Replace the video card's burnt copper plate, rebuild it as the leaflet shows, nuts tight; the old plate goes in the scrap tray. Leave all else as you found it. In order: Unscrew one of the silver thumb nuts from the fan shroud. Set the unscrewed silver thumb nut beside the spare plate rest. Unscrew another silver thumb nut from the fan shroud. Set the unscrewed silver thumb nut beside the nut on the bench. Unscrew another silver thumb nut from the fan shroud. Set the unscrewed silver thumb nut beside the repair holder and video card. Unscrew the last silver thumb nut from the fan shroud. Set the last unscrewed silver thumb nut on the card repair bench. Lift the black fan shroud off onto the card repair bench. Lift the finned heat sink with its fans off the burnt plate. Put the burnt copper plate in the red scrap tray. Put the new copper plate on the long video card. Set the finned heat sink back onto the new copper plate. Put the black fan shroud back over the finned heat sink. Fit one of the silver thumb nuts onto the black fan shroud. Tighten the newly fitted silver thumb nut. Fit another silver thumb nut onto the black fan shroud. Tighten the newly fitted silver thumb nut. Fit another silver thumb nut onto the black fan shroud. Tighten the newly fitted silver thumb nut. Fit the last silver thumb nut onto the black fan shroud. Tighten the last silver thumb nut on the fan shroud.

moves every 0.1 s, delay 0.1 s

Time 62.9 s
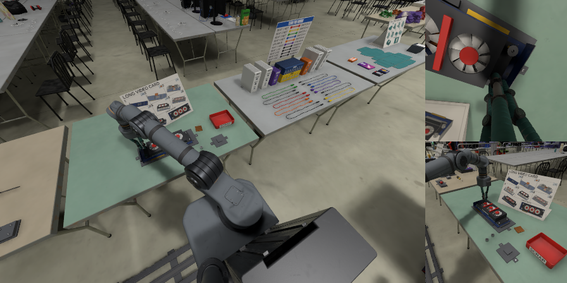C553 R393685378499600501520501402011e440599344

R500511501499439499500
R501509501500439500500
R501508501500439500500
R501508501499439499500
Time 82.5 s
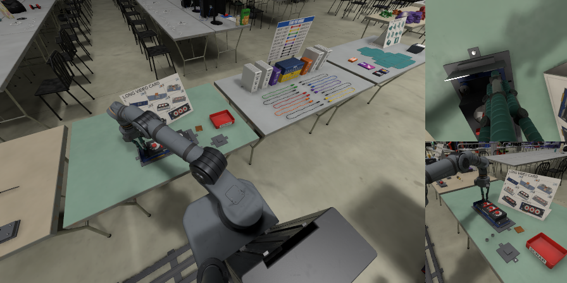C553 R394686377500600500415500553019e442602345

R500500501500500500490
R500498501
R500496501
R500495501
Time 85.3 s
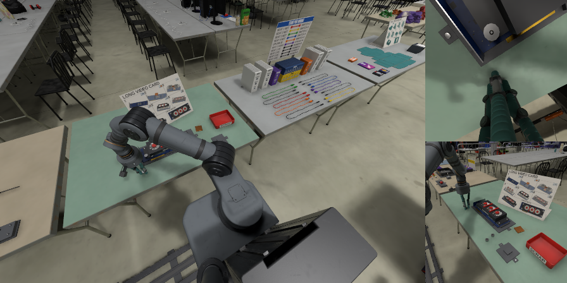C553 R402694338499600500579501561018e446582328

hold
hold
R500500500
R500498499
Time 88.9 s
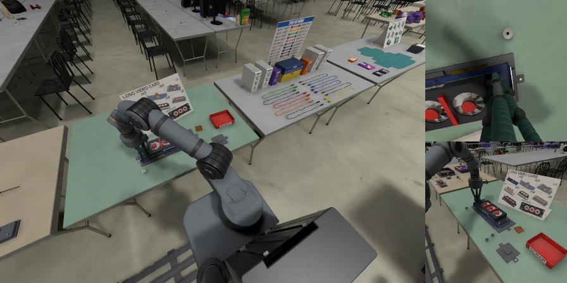C553 R402685362500600500449500414011e447583339

R500514500500475500500
R500515500500453499500
R500515500500441499500
R500514501499439499500
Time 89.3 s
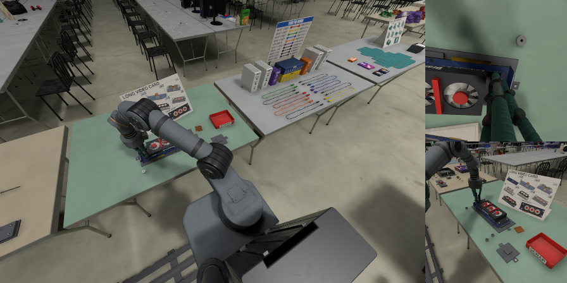C553 R401685363499600501492501400011e447583340

R501514501499439499500
R501513501500439499500
R501512501500439500500
R501511501499440500500
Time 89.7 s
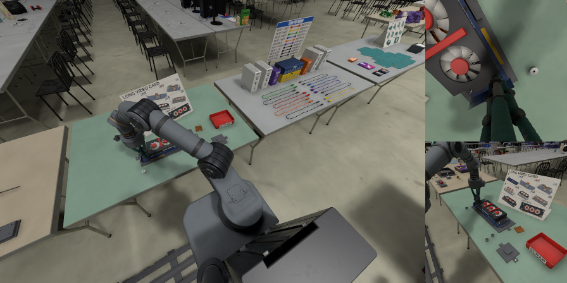C553 R401685363499600501574501432011e447584340

R500509501500440499500e502507501
R500508501500439499500
R500508502500439500500
R500508502500439500500
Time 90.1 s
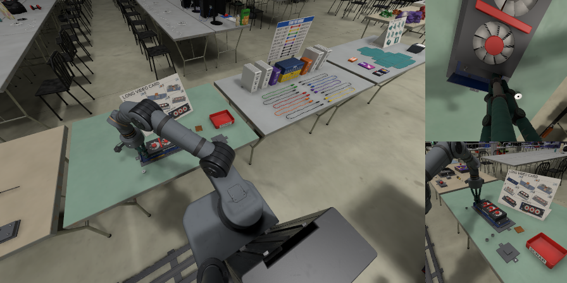C553 R401685362499600500599500515011e448584340

R500508502500439500500
R500508502500440499500
R500508502500439499500
R500508502500439500500
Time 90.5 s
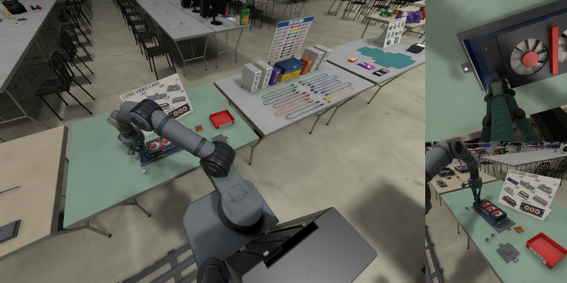C553 R402685362500600500550500587011e449584340

R500508502500439500500
R499508502500439500500
R499508501500439499500
R499508501500439500500
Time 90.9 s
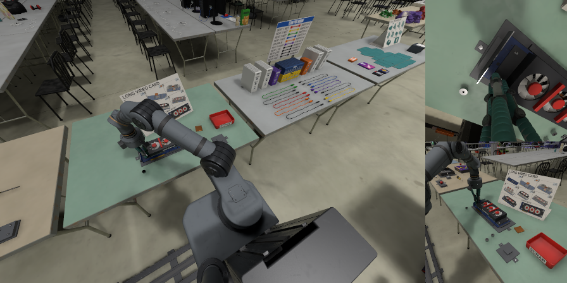C553 R402685362499600500464500593011e449584340

R499508501500439500500
R499508501500440500500
R499508501500440500500
R499508501500439500500
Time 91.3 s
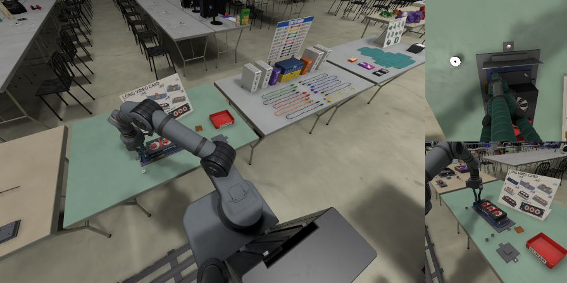C553 R402685363499600500405499530011e449585340

R499508500500439500500
R500507500500444500500
R500502500500464500500
R500498500500490499500e501502500
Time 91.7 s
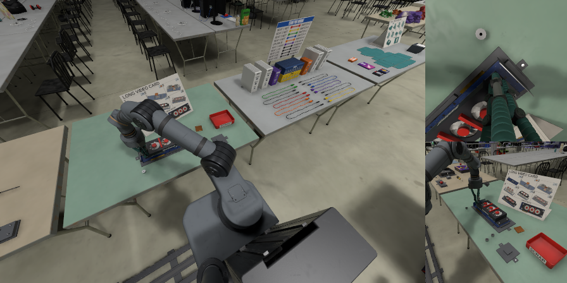C553 R402685362499600500413499450011e449585340

R500497500500522499500
R500497500501546500500
R500499500501557500500
R499500500500559500500
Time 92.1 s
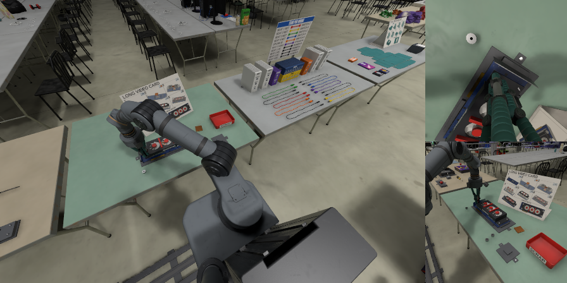C553 R402684362500600500401500488011e450585340

R500501500500560500500
R500500500500560500500
R500500500500559500500
R500500500500559500500
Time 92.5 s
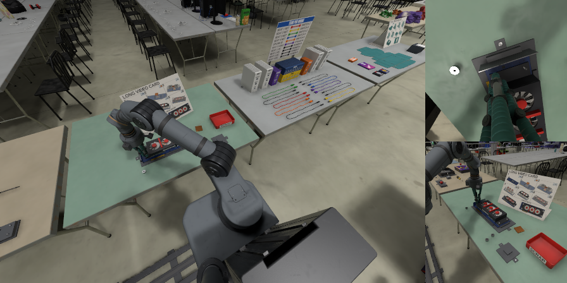C553 R402684362500600500429500570011e450584340

R500500500500559500500
R500500500500559500500e501503501
R500500500500559500500
R500500500500559500500
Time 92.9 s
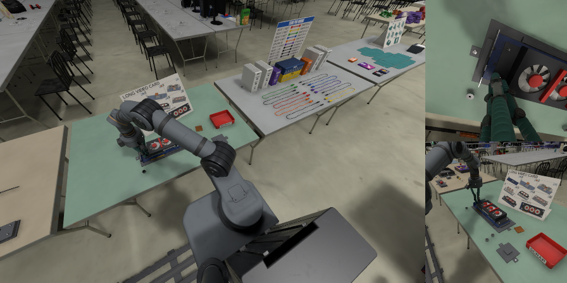C553 R402684362500600500509500600011e450584340

R500500500500559500500
R500501500500558499500
R500500500500559500500
R500500500500559500500
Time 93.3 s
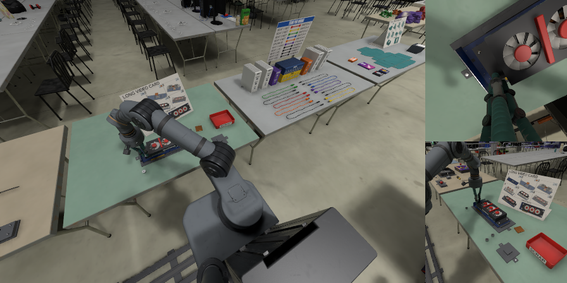C553 R402684362500600500583500556011e450584340

R500500500500559500500
R500500500500559500500
R500500500501559500500
R500500500501559499500
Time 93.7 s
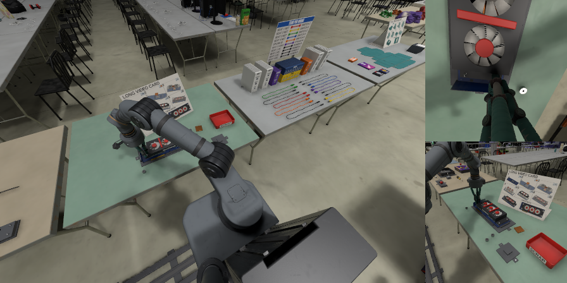C553 R402684362500600500596500472011e449583340

R500500500500559499500e500502500
R500501500500558500500
R500500500500559500500
R500499500500559500500
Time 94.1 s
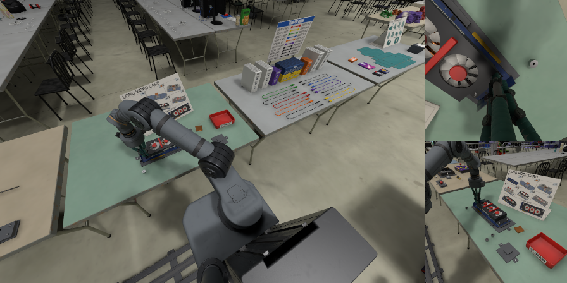C553 R402684362500600500539500408011e449583339

R500500499501559500500
R500502500501555499500
R500505501500534500500
R500508500500512500500
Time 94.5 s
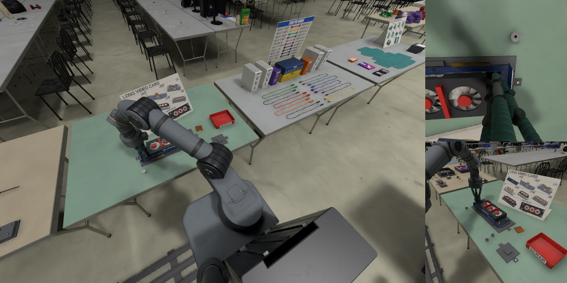C553 R402684362500600500459500409011e448582339

R500506499500502500500
hold
hold
hold
R500506500500495499500
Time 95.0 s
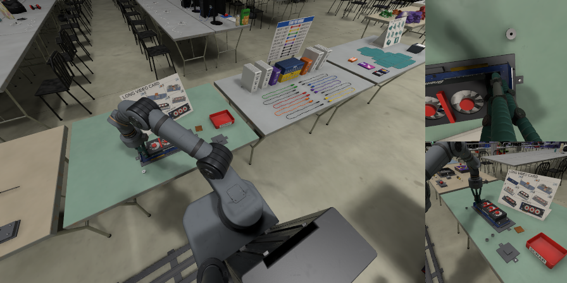C553 R402685363499600500455500411011e448582339

R500506500500475499500
R500506500499452500500
R500506500499441500500
R501506500500439500500
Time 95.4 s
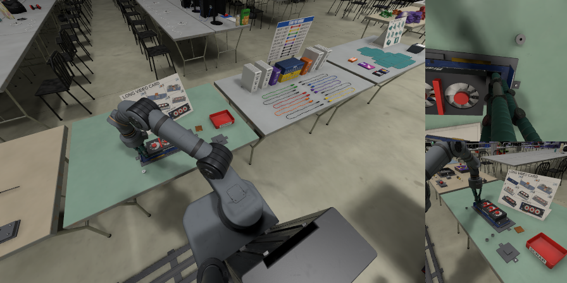C553 R402685363500600500489500401011e448583340

R501506500500439500500
R501506500500439500500
R501506500500439500500
R501506501500438500500
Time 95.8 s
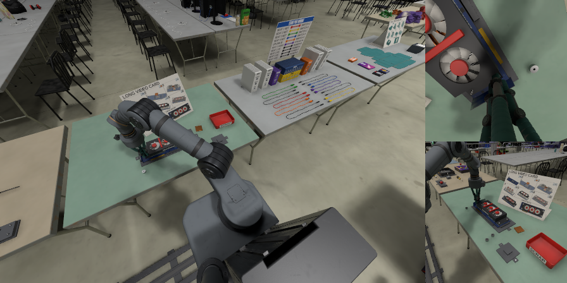C553 R401685362499600500570501429011e448583340

R501506501500438499500
R501506501500439499500e502508502
R501506502499439500500
R501506502499438500500
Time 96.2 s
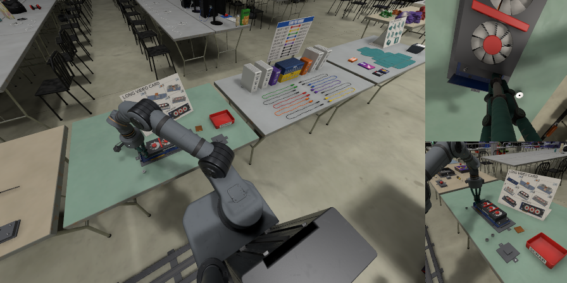C553 R402685362500600501599500511011e449584340

R501506502500439500500
R501506502500439500500
R500506502500439500500
R500506502500438500500
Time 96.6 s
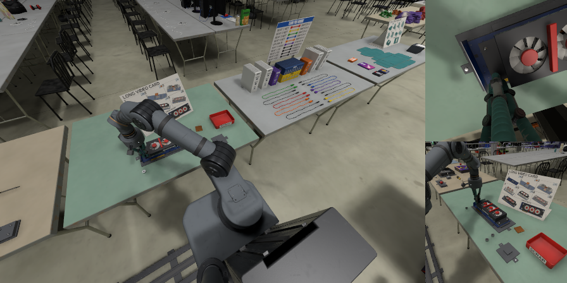C553 R402685362499600500554500584011e449585340

R500506502500438500500
R499506502500439500500
R499506502500439500500
R499506502500439500500
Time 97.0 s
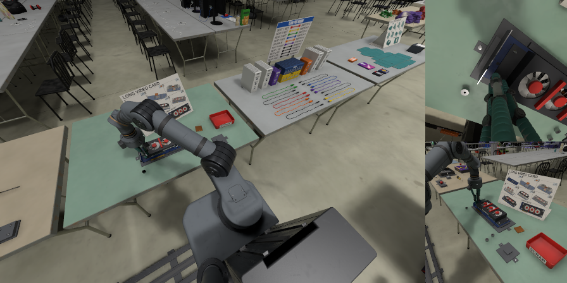C553 R402685362499600500468500595011e449585340

R499506502501438500500
R499506501501438500500
R499506501500439500500
R499506501500439500500
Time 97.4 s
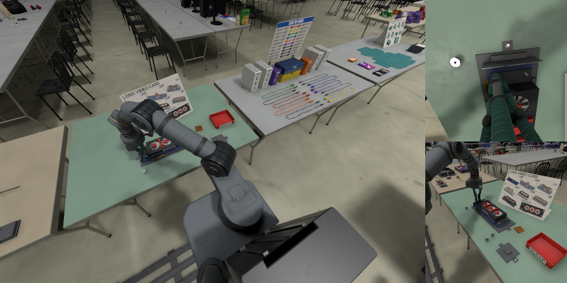C553 R402685362500600500406499533010e449585340

R499506501500438500500
R499506500500443500500
R499502500500464500500
R499498500500490500500
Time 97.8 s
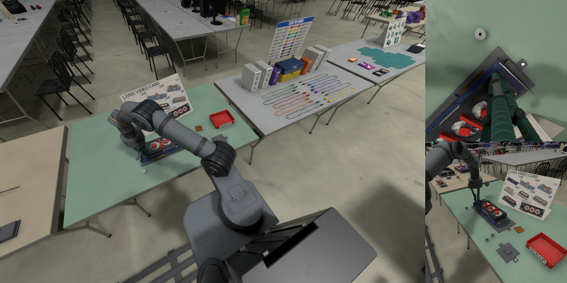C553 R402685363500600500414500449010e449585340

R500497500500521500500e504500500
R500498499500546500500
R500499500500558500500
R499500500500560500500
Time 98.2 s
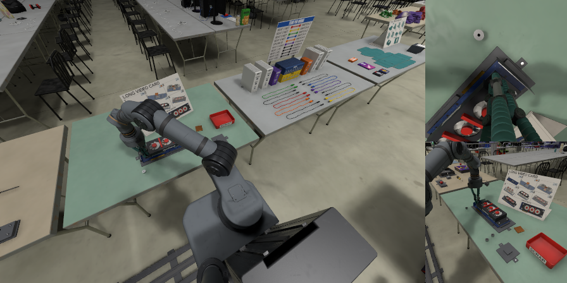C553 R402684362500600500404500470011e450585340

R500501500500560499500
R501500500500560499500
R500500501500560500500
R500500500500560500500
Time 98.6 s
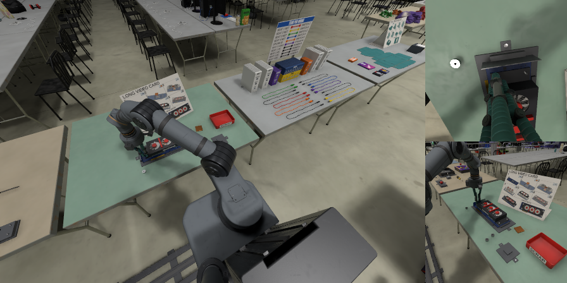C553 R402684362500600500418500557011e450584340

R500500500500560499500
R500500500500560499500
R500500500501560500500e502502500
R500500500501560500500
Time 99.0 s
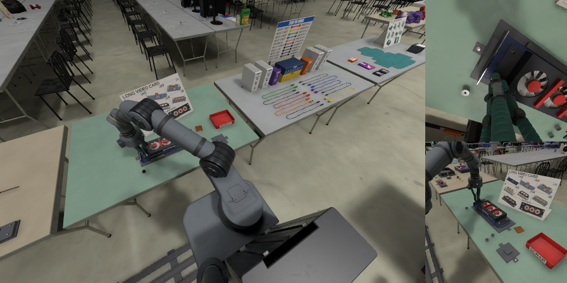C553 R402684362500600500493500600011e449584340

R500500500500560500500
R500501499500560500500
R500501499500560500500
R500500500500559500500
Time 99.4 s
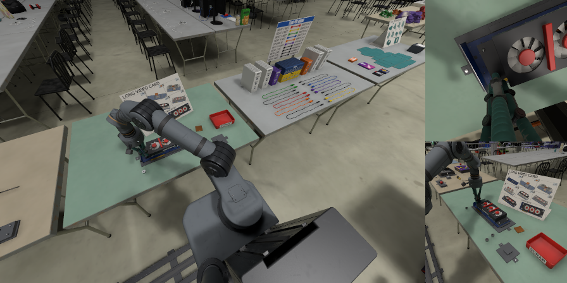C553 R402684362500600500574500568011e450584340

R500499501500559500500
R500500500501560500500
R500500500501560500500
R500500500500560500500
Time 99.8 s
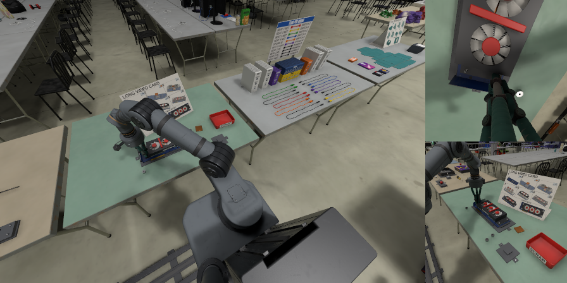C553 R402684362500600500599500485011e449583340

R500500500500560500500
R500500500500559500500
R500500500500560499500
R500500500500560499500e500502500
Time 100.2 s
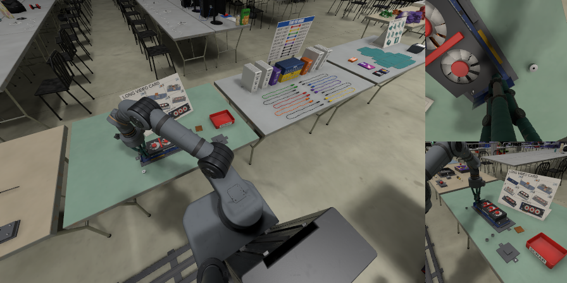C553 R402684362499600500550500414011e449582339

R499500500501560500500
R500501500501556500500
R500505500500535500500
R500508500
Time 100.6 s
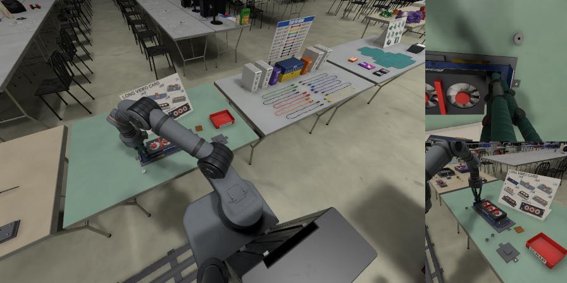C553 R402684362500600500466500406011e448582339

R500506500
hold
R500506500500500499500
hold
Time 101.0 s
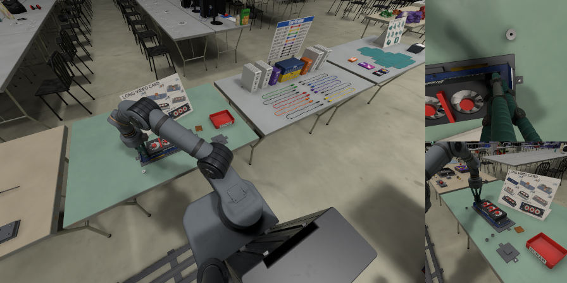C553 R402684363499600500455500410011e448582340

hold
R500506500500474500500
R500506500500449500500
R500506500499440500500
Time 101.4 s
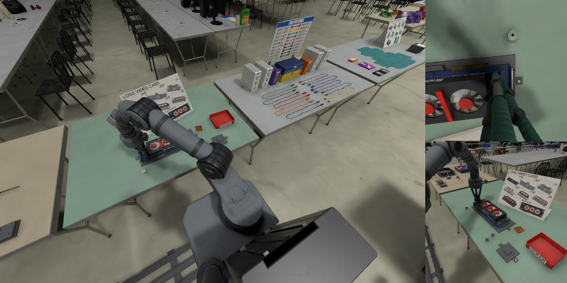C553 R402684363499600501468500405011e448582340

R500506500499439499500
R500506500500438500500
R501506500500439500500
R501506501500439500500
